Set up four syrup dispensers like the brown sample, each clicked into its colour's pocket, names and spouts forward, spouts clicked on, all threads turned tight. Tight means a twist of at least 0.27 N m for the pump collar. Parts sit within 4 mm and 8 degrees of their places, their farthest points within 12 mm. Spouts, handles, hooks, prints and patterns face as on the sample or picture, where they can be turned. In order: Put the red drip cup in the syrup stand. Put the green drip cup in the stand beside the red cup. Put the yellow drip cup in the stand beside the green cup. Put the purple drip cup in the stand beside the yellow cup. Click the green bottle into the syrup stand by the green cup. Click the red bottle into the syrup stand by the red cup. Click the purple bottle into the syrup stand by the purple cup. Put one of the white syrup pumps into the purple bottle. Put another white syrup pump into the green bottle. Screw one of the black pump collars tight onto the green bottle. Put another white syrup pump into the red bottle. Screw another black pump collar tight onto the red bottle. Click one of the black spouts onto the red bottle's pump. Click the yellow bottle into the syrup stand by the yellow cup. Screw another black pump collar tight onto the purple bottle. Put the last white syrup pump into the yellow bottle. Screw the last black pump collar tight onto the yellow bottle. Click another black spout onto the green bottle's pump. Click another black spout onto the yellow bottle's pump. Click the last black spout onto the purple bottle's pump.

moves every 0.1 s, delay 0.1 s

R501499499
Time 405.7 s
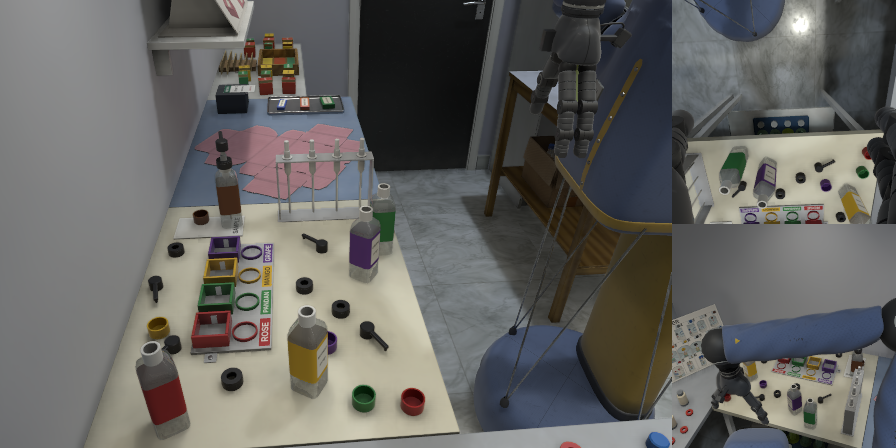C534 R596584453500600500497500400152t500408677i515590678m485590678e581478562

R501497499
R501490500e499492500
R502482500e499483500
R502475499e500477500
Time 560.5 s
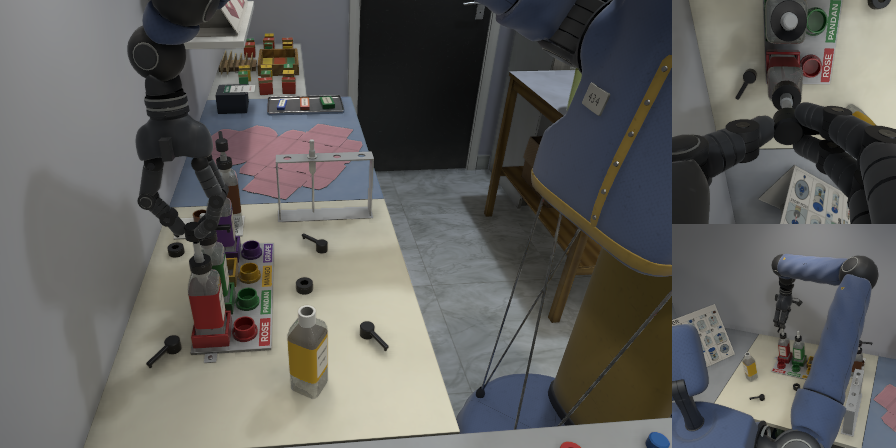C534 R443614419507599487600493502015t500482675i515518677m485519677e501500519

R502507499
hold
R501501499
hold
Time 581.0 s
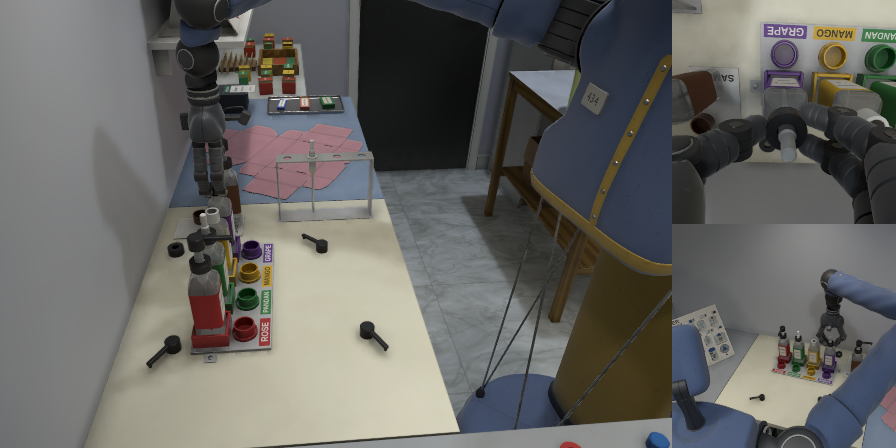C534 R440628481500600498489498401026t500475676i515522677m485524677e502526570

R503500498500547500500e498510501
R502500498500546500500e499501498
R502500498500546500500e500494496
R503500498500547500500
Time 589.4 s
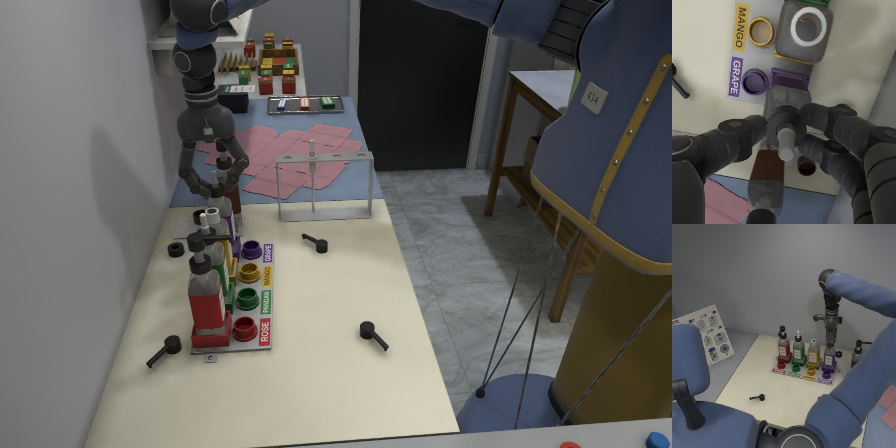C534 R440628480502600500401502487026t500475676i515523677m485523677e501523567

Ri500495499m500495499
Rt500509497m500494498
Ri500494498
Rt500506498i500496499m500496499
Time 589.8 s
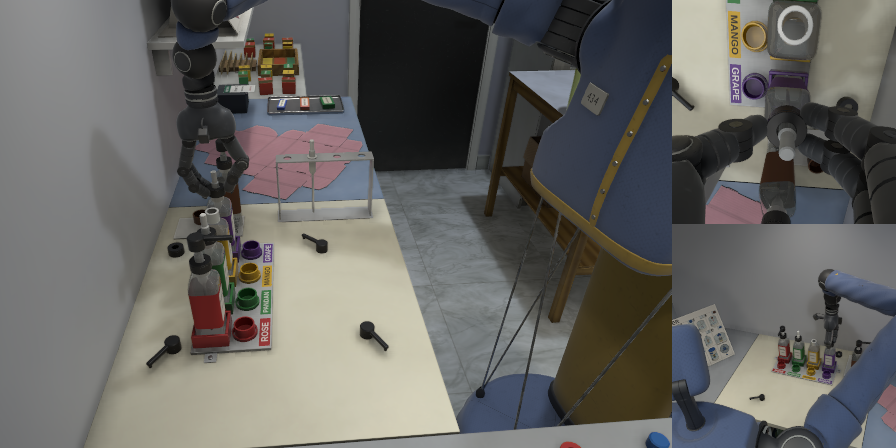C534 R440628480502600500400502491026t500475676i515523678m485524678e502522566

Rt500501500i500499500m500499500e500496497
R501499499500497500500t500499500i500501500m500501500
R501498499500491500500t500498500i500502500m500502500e500495496
R502499500500482500500t500497500i500504500m500504500
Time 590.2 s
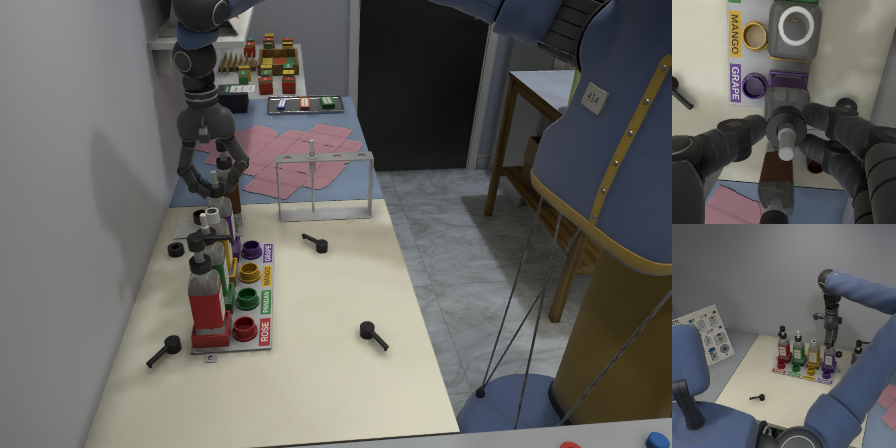C534 R440629480502600500401502485029t500473676i515525678m485525678e502520566

R502498500500467501500t500497500e501493496
R501499500500455501500
R501498500500450500500i500502500e501489493
R501498500500450500500t500499500m500501500
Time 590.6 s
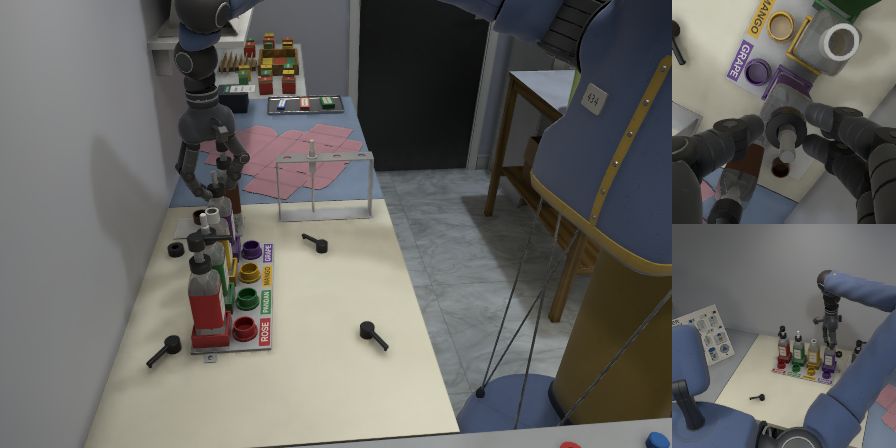C534 R440629481501600501426502433035t500471676i515528678m485528678e503515564

R501498500500451500500e502488493
R501498500500450500500
R500497500500450500500
R500498500500449500500e502490494
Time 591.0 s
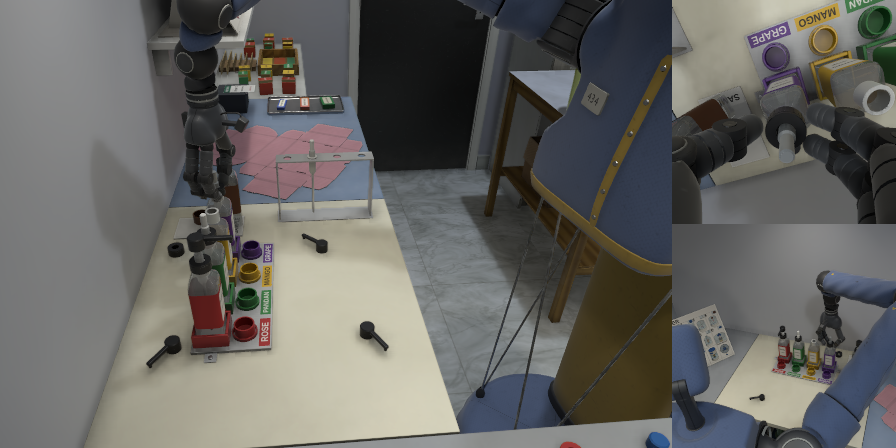C534 R440628481501600502489502401037t500470676i515529678m485529678e504510562

R501498500500448500500
R501498499500447500500e503487493
R501498499500448501500
R500498499500448501500e503488493
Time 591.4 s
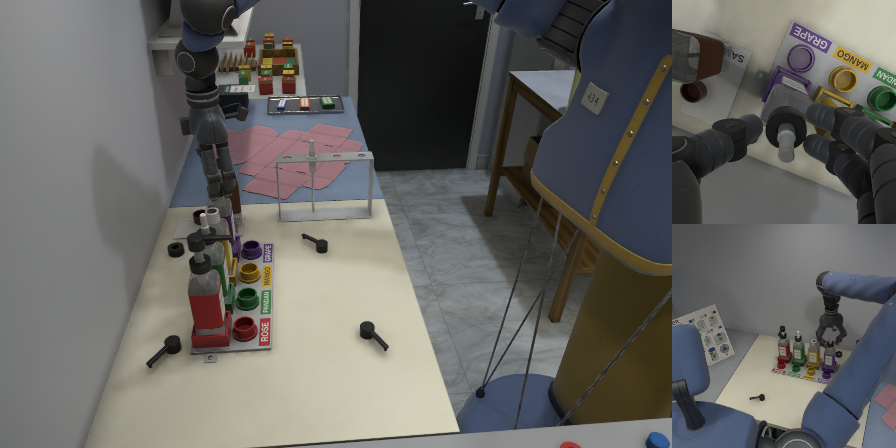C534 R440628481499600502560502420037t500470676i515529678m485529678e506504560

R500498499500447500500
R501498498500448500500e504487491
R501499498500447500500
R501498499500448500500
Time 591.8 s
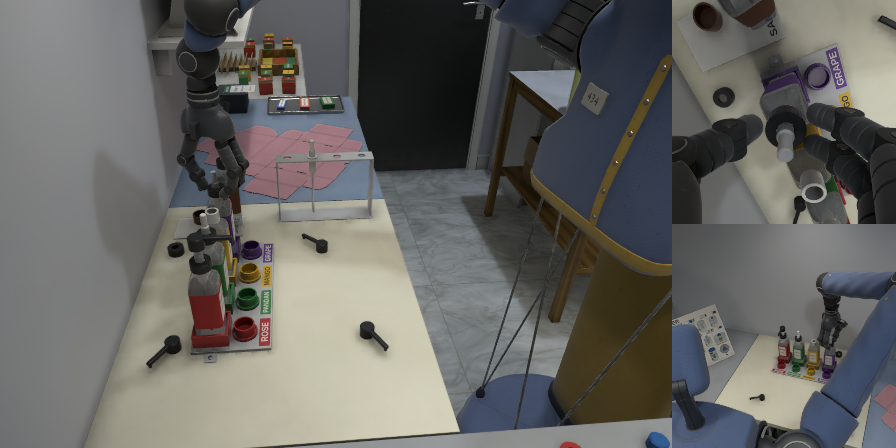C534 R439629480498600501599502484037t500470676i515529678m485529678e508498556

R501498499500448500500e504487491
R501498499499447501500
R502497499499447501500
R502498499500448500500e504487486
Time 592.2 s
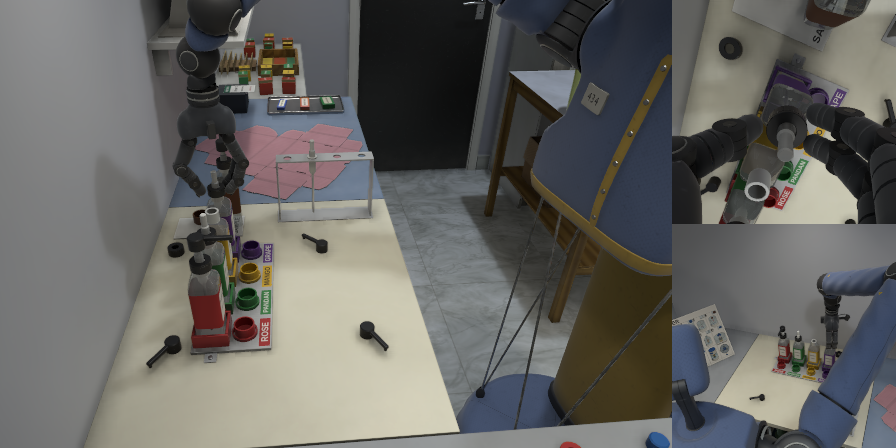C534 R439629480498600499582502557037t500470676i515529678m485529678e510491553

R501498498500449500500
R501498498500452500500e501494490
R502498499500452501500e499500497
R502498499500452501500e497504500
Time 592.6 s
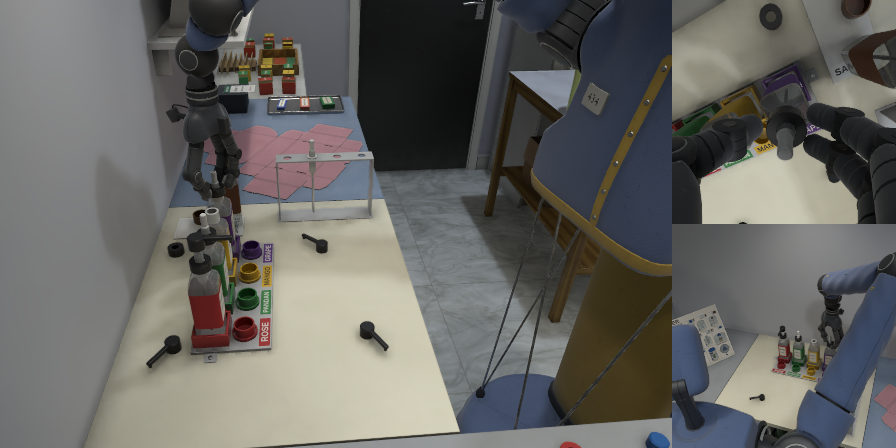C534 R440629480499600498524502597037t500470676i515529678m485529678e512487549

R502498499500452500500e497505499
R502499499500451500500e497505498
R502499499500453500500e497505498
R502498499500460500500e495509503
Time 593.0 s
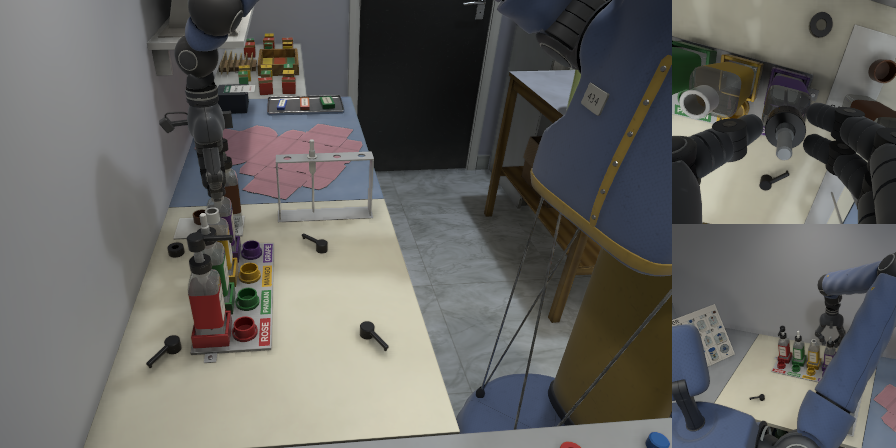C534 R440629480501600498457502590037t500470676i515529678m485529678e512487549

R502498499500470500500e493514508
R502499500500483500500
hold
hold
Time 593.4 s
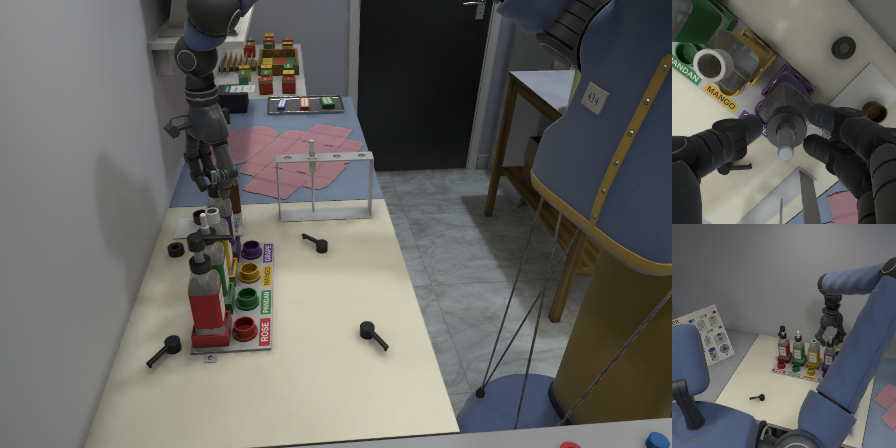C534 R440629480501600498433502574037t500470676i515529678m485529678e511490551

hold
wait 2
R501498500
R502498500
R502498500
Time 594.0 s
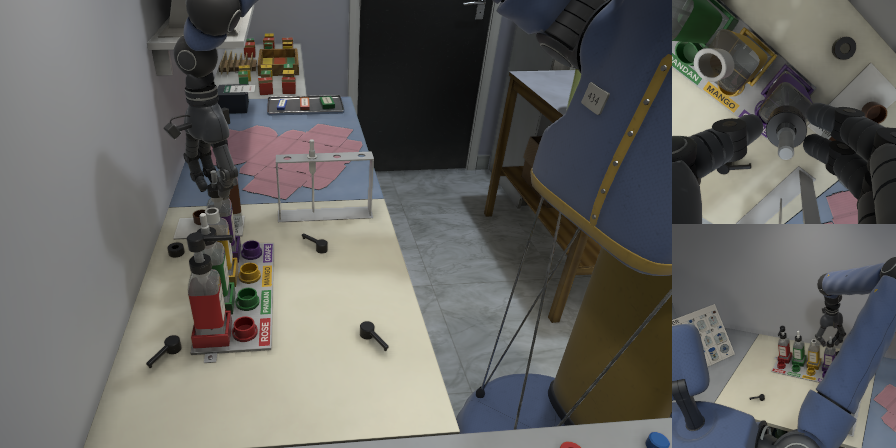C534 R440628480501600498433502574037t500470676i515529678m485529678e511490551

hold
hold
Rt500507500i500492500m500493500e495510503
R501499499500501500500t500502500i500498500m500498500
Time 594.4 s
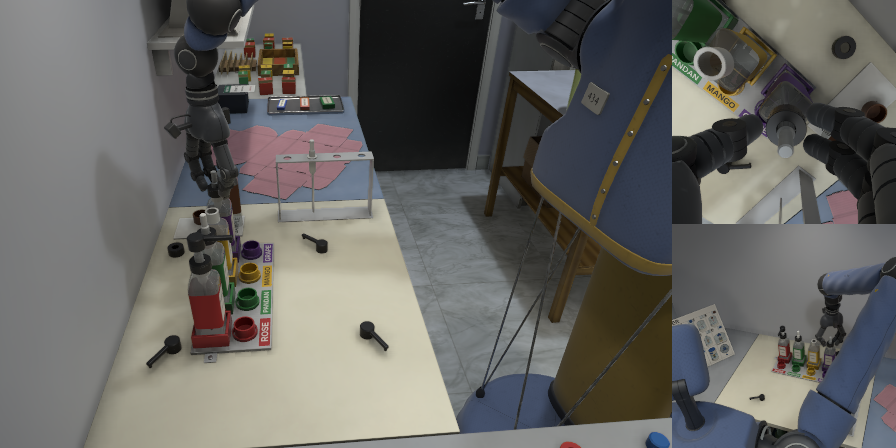C534 R440628480501600498433502574034t500471676i515527678m485528678e510490552

R501499499500507500500t500510497i500492498m500492498e495512505
R501499499500516500500t500499500i500495500m500495500
R501499499500530500500i500501500m500500501
R501498499500543500500t500508498i500495499m500495499
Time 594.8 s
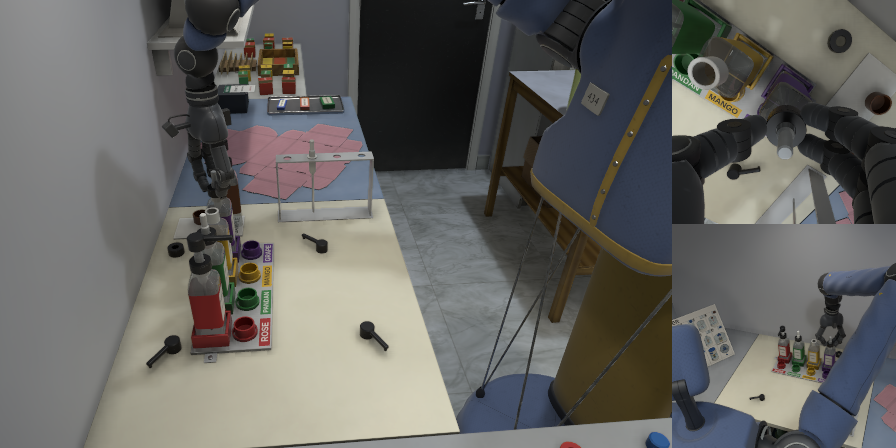C534 R440628480501600498452502588029t500473676i515523678m485524678e509494555

R502499499500550500500t500519493i500488495m500488495
R501499499500551500500t500525490i500482493m500482493e493518508
R501499499500552500500
R501499499500552500500i500482494m500482494
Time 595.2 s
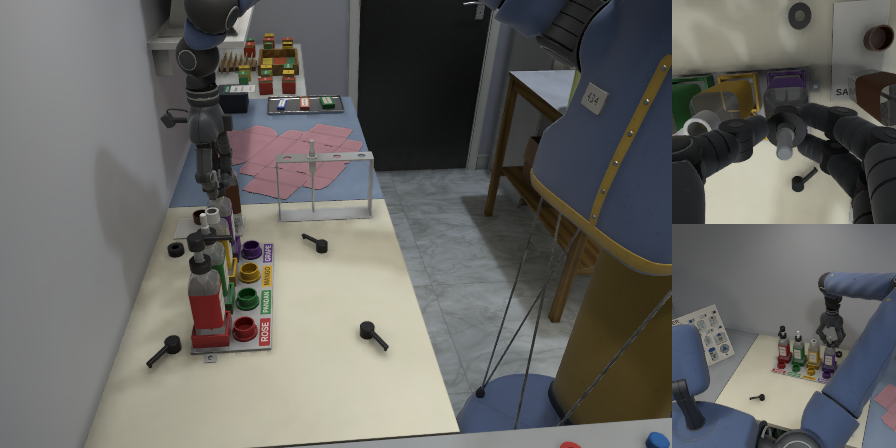C534 R440629480499600498524502597024t500476675i515523677m485523677e507501560

R501499500500551500500e494517505
R502499500500551499500
R502499500501551499500
R502499500501551500500e494516502
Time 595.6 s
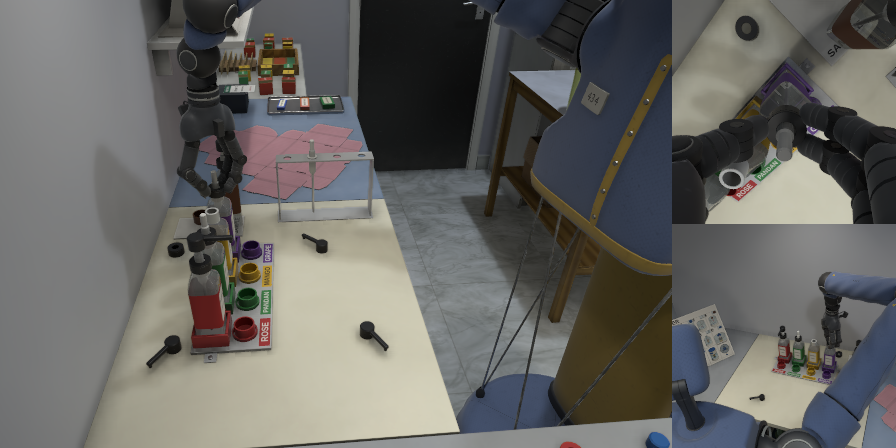C534 R439629480499600499583502555024t500476676i515522677m485523678e506508563

R502499500500551500500
R502499500500551500500e495515502
R502500500500551500500
R502499499501551500500
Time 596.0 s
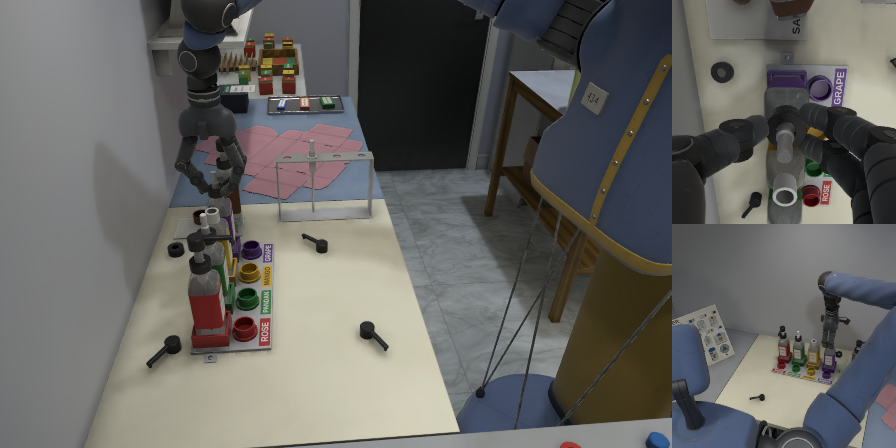C534 R439629481498600500599502485024t500476676i515522677m485523678e504513565

R502499499500551499500e495513499
R502500499500551499500
R502500499500550500500
R502500499500551500500e496513500
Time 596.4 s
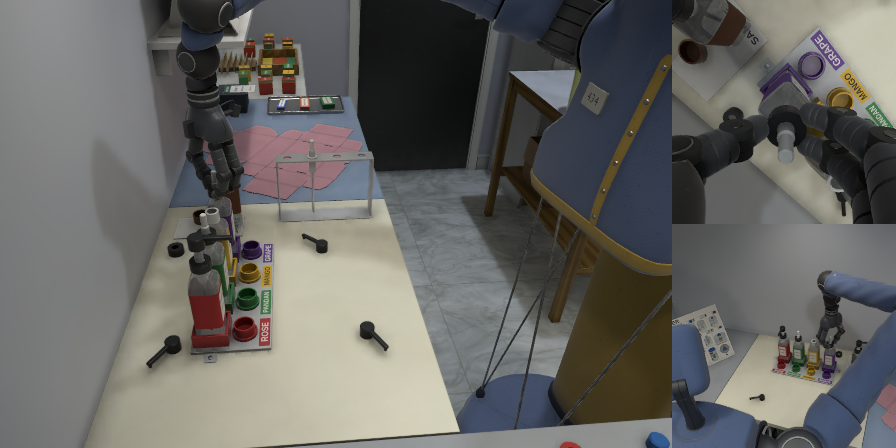C534 R440629481499600501563502422024t500476675i515522677m485523678e503518566

R502500499500551500500
R502500499500552500500
R502500499500552499500e496513500
R502500499500551499500
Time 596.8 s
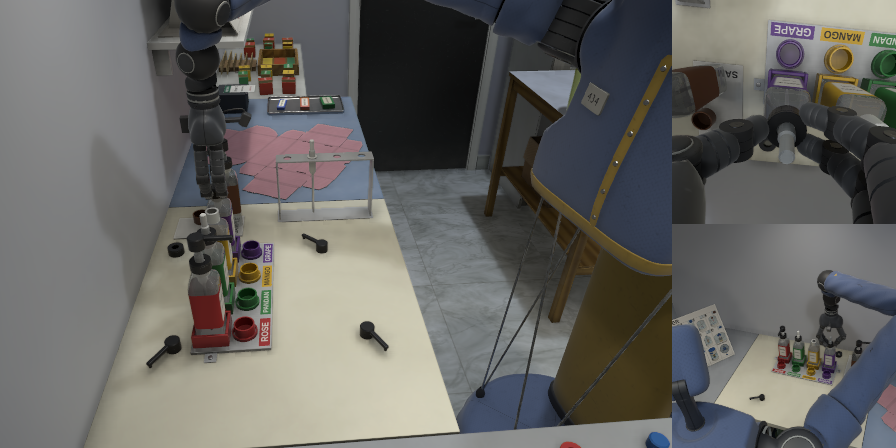C534 R440629481500600502493502400024t500476675i515522677m485523678e502522566

R502500499500550500500
R502500499500549500500e497513501
R502500499500547500500e498506499
R502500498500542500500e500497498
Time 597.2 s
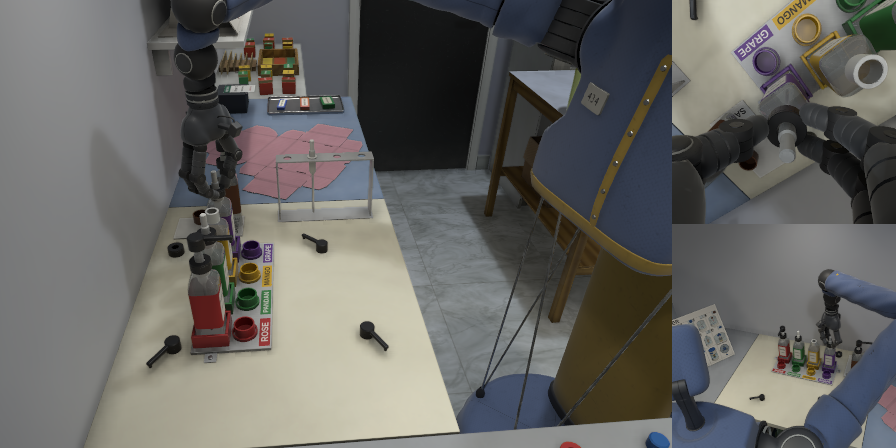C534 R440629481501600501430502429024t500476676i515522677m485523678e501526567

R502499498500535500500e501489495
R500499500501524500500i500486495m500480492e502486494
R500499501500512500500
R500499502
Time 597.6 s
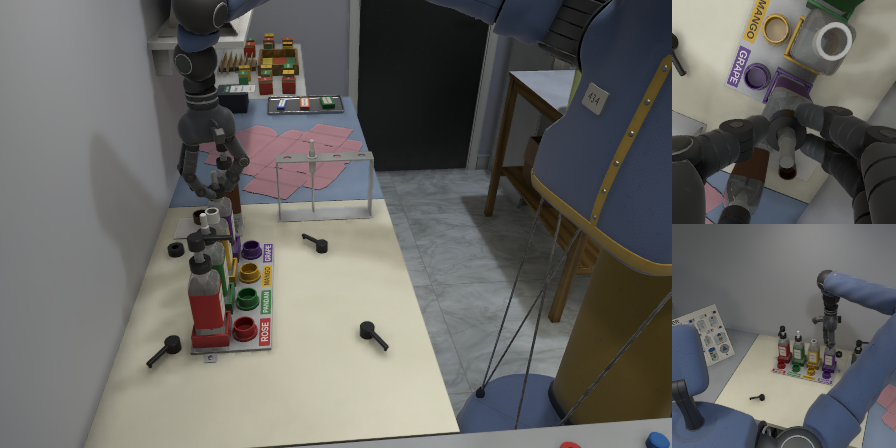C534 R441629480502600501410502457023t500476675i515518677m485525678e502521565

hold
hold
R501498499500500500500i500489496m500478492
hold
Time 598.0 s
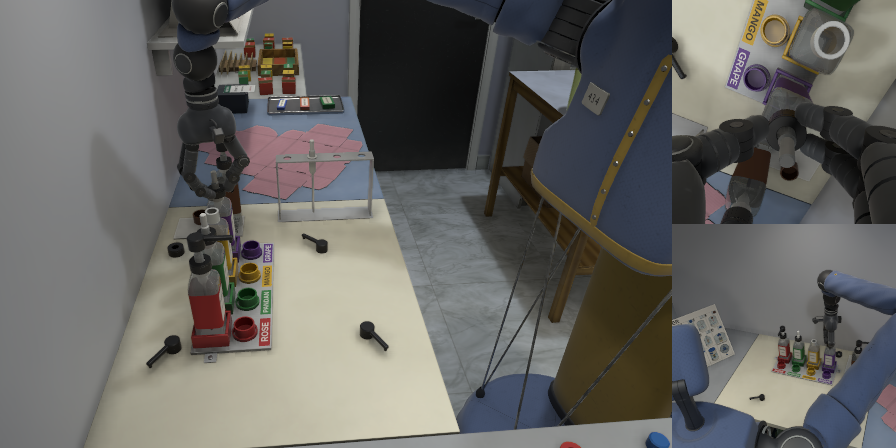C534 R441629480502600500410502457023t500476675i515518677m485525678e502521566

R501499500
hold
R502498499500500500500
hold
hold
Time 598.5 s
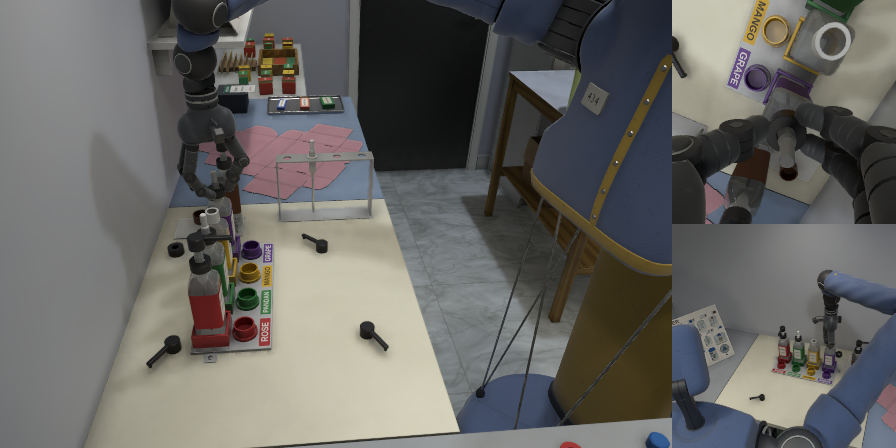C534 R441629480503600500411503455023t500476675i515519677m485525678e502521565

hold
R500499501500503501500t500517494i500491497m500483494e500499499
R500499502501504501500t500506498i500497499m500494498e501496499
R500498502501504501500t500499500i500501500m500501500e501494498
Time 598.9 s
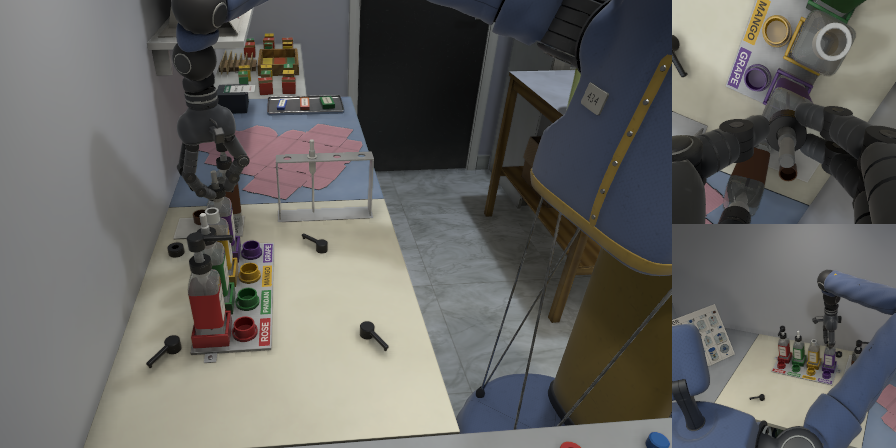C534 R441629480502600500410502456024t500476676i515519677m485525678e502519565

R500496502t500498500i500502500m500502500e502491497
R499489502t500497500i500503500m500502500e505482496
R500479501t500496500i500503500m500503500e506478494
R502465499500500500500t500494500i500509500m500504500e508475496
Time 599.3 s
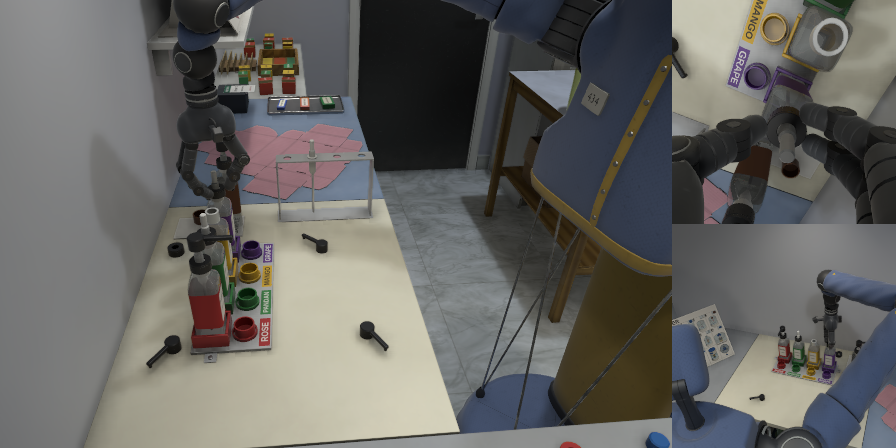C534 R440627481502600501409502459030t500473676i515523678m485528678e504512564

R505457501500498500500t500495501e510477501
R515452512499492501500e516476516
R528454525499487501500e524477533
R539463536499483501500e528484546
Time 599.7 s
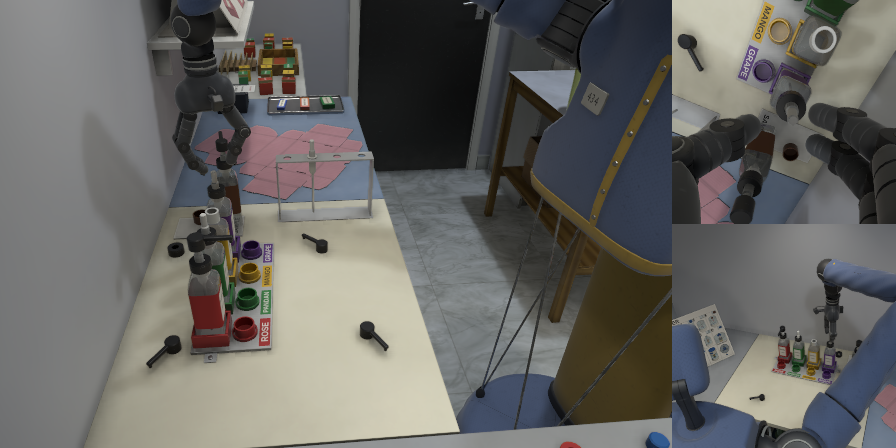C534 R444609484501600500412501452042t500467677i515531678m485532678e512501571

R546476542499481500500e530493552
R550486545499479500500e532499555
R551492545499479500500e534505556
R551496544500479500500e534511555
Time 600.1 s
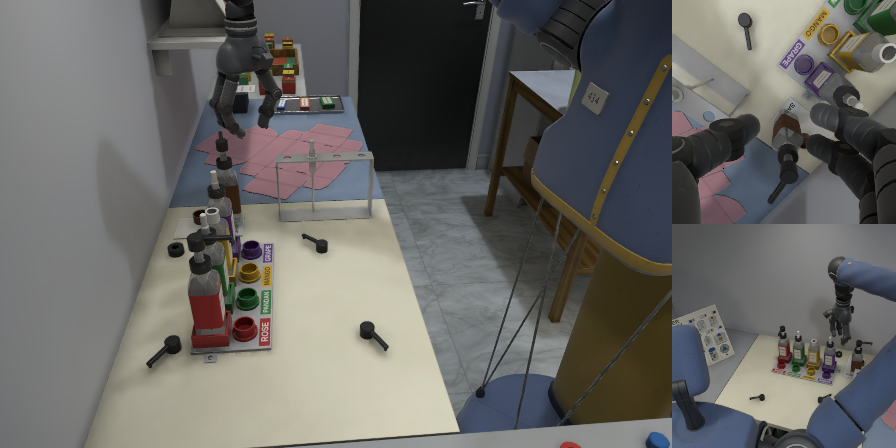C534 R463600502499600498429498430042t500467677i515532678m485532678e527499595

R551501545500479500500e536516555
R549510543500481500500e535522552
R545519540500484500500e532528548
R531524527500489499500e519527532
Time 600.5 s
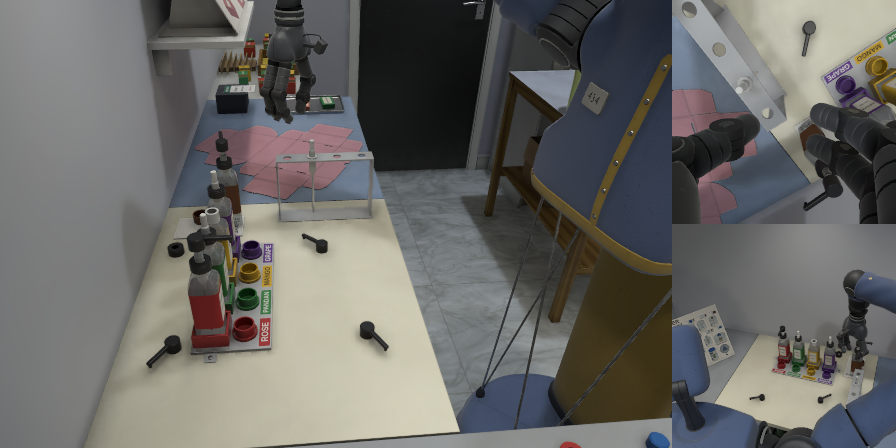C534 R483603520497600497451496413042t500467677i515532678m485532678e542507617

R517525514500493499500e509520518
R507516504e502511507
R503505500
hold
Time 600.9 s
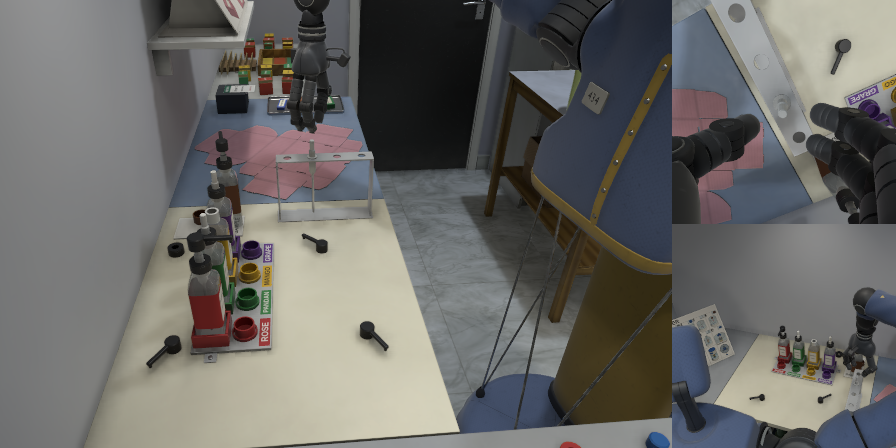C534 R489611526498600497459496409042t500467677i515532678m485532678e545512621

hold
hold
hold
R500510501501499500500t500509500i500492500m500491500
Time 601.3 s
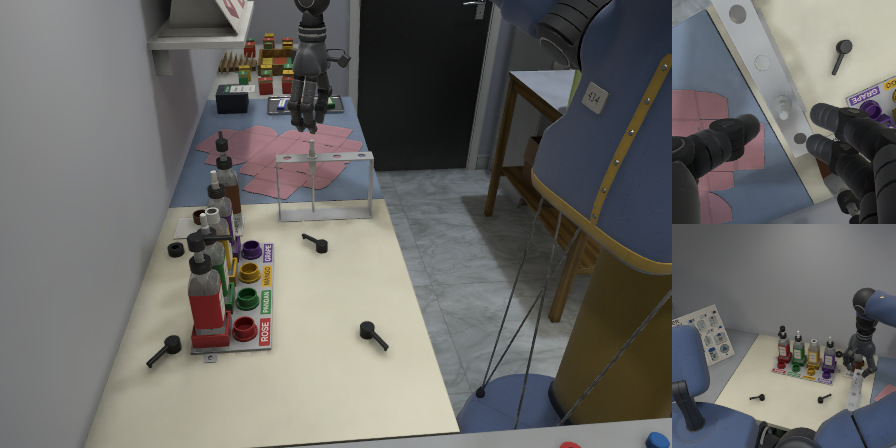C534 R490611526499600497459496409042t500467677i515532678m485532678e545512622

R499521503t500512500i500489500m500488500
R500529502t500507500i500489500m500489500
R501530501t500508498i500494499m500494498
R502527500t500502500i500498500m500498500e497511502
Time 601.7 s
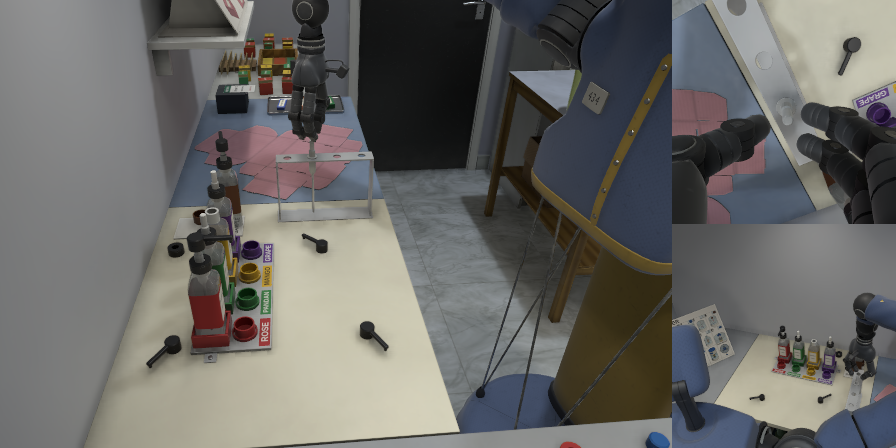C534 R489620527499600498460497408021t500477677i515521678m485520678e542517621

R502522499t500506498i500496499m500495499
R501512498t500512495i500490497m500489497
R502504499t500502500i500499500m500499500
Rt500495502m500504501
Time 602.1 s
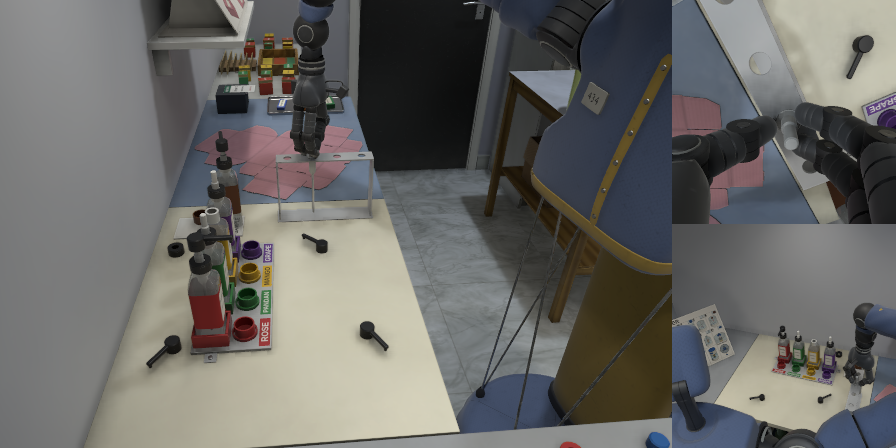C534 R489629527499600498460497408005t500487673i515515676m485513676e541518621

Rt500492503i500505502m500507502
R501498499t500501501i500499501m500498501
Rt500503501i500497501
R501497498t500504500i500496500
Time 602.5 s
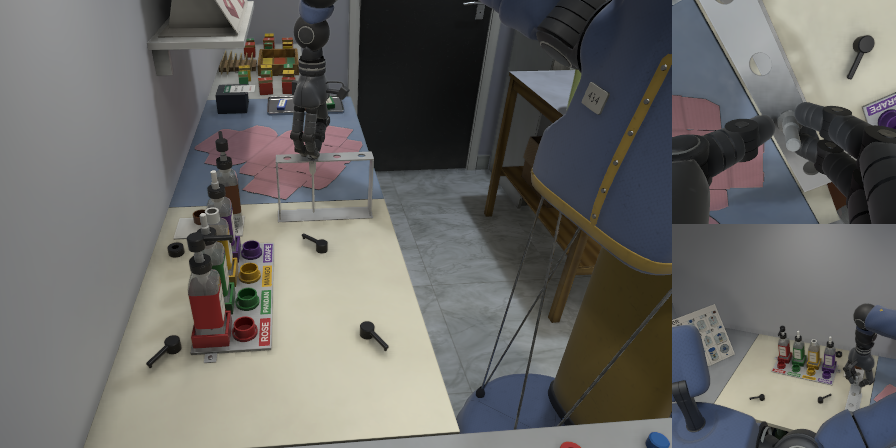C534 R489629527499600498460497408013t500482676i515518678m485517678e541519621

Rt500504500i500495500m500495500
Rt500505500i500495500m500495500
Ri500495500m500495500
Rt500499500i500495500m500495500
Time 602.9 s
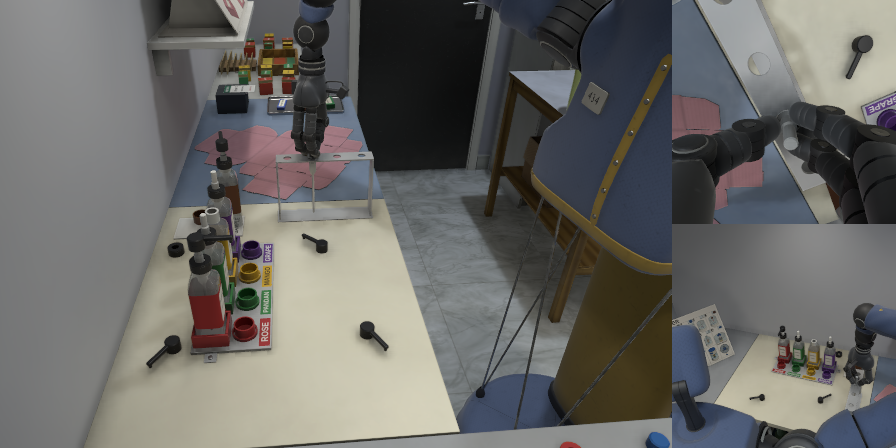C534 R489628527499600498460497408003t500487677i515513678m485511678e541518621

Rt500501499i500499499m500499499
R501497499t500504498i500498498m500498498
R501491499
R501481499t500504499m500498499
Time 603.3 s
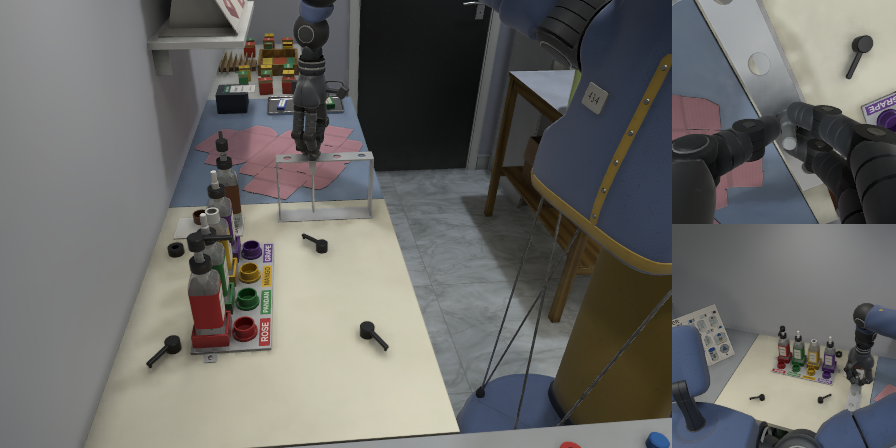C534 R489628527499600498460497408002t500487676i515512678m485510678e541518621

R502469499
R502459499e508487501
R501448498e510480500
R500438498e511476498
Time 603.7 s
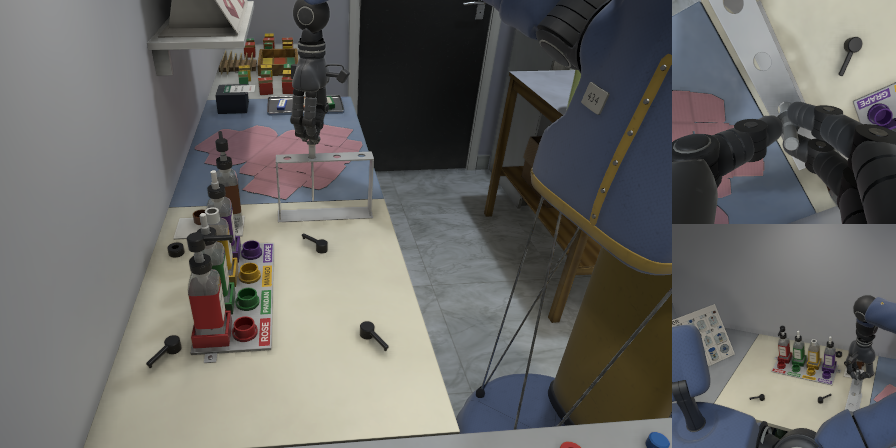C534 R489615527498600497460497408001t500487676i515512678m485510678e545512622

R500437498e513470496
R500440497e515461491
R492447486e505459480
R481455472e491462467
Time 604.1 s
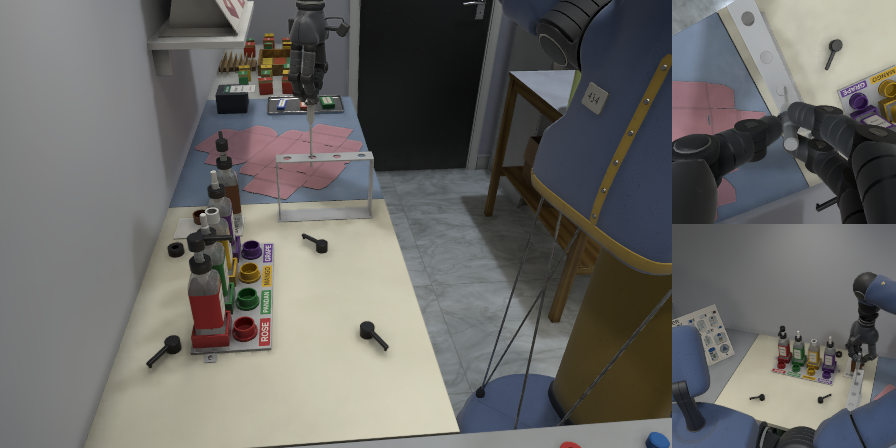C534 R489589526498600497460497408001t500488676i515512678m485510678e549497617

R470468458e477468456
R465480451e471475451
R463487447e469480448
R464490448e470485448
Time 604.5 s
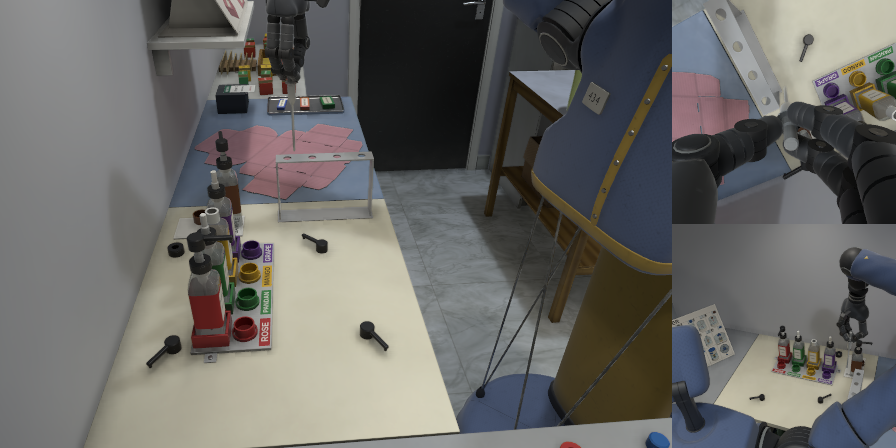C534 R475578509500600498460498408001t500488676i515512678m485510678e538484596

R464490447e471489447
R465491448e472492446
R464494448e473495445
R463496446e474497442
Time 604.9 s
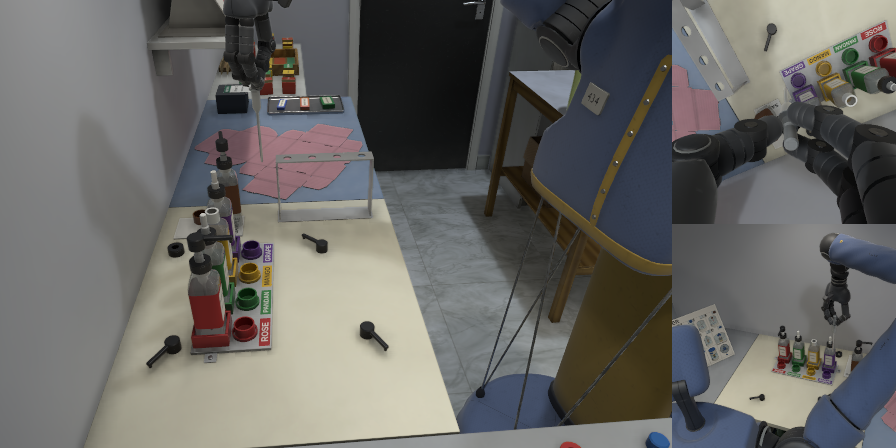C534 R460574487500600498460498408001t500488676i515512678m485510678e526478571

R464503448e481493440
R466509452500501502500e483496442
R474514463e483506457
R485518477e484513476
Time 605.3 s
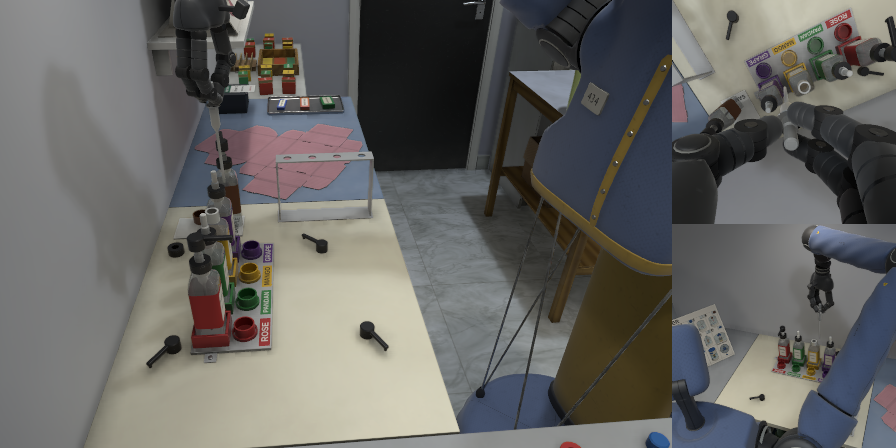C534 R444577466500600498459499409001t500488676i515512678m485510678e518477547

R493514490e490512492
Re495507499
hold
hold
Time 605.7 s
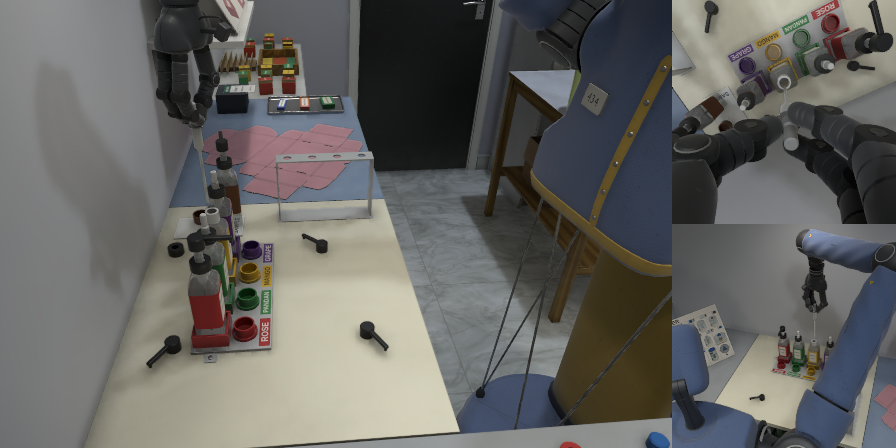C534 R441582462499600498459498409001t500488676i515512678m485510678e516479545

hold
hold
R503511498
R505523498
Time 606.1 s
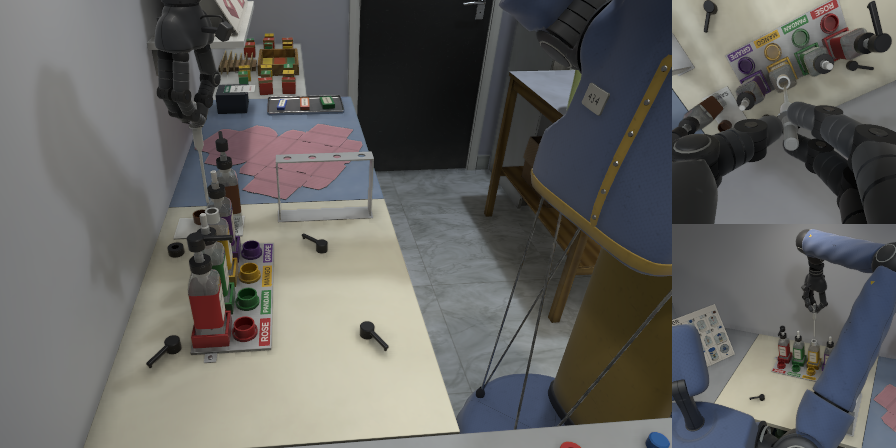C534 R441582461498600498459497409001t500488676i515512678m485510678e516480545

R504535498
R502542499501500499500e485523499
R502547499e485524498
R502544499500500500500e486524500
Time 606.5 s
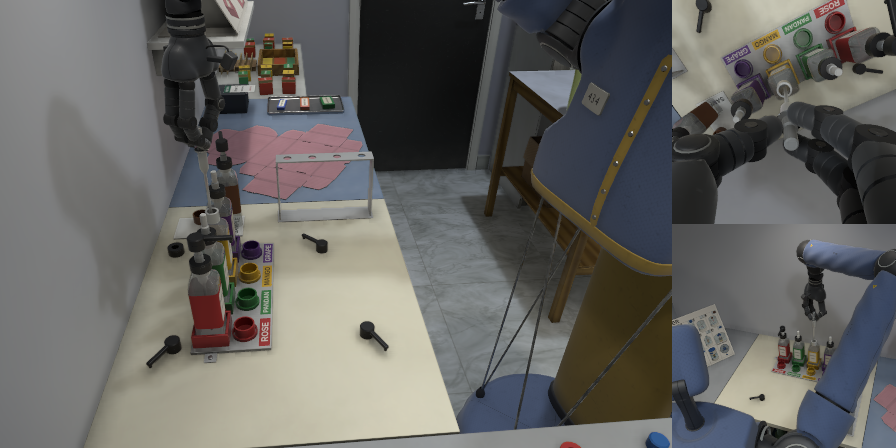C534 R442598461500600499459499409001t500488676i515512678m485510678e510488545

R503537500e488522503
R502530500
R502524499
R502521499
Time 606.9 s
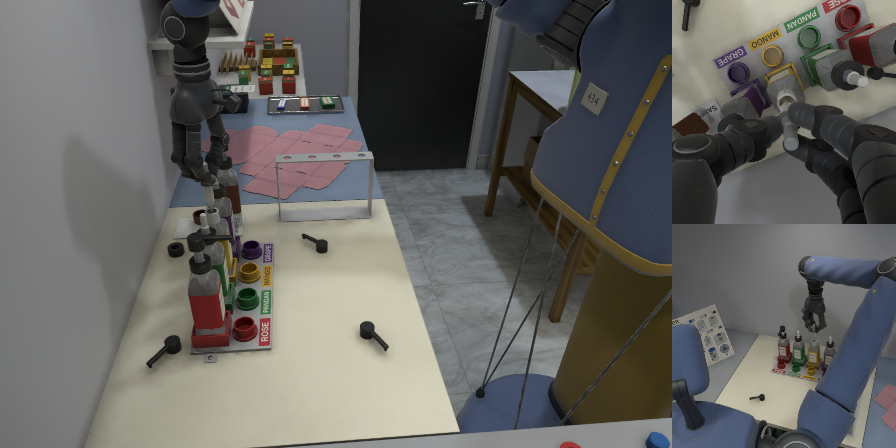C534 R442614461500600499459499409001t500488676i515512678m485510678e507495546

R502520499e490521502
R501519499e489526505
R501518500e490524503
R501515500
